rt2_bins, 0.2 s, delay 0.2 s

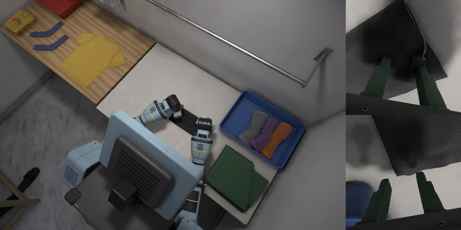R 616 -31 59, 33 2 -94, -4 100 1, 37. L 586 165 22, 13 -11 -99, 69 72 1, 37. Base. Camera 218 -130 1267, 25 25 -94, 61 -79 -5

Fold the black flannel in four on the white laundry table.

0 128 128 128 128 128 128 170 129 130 128 128 127 128 147 128 128 128
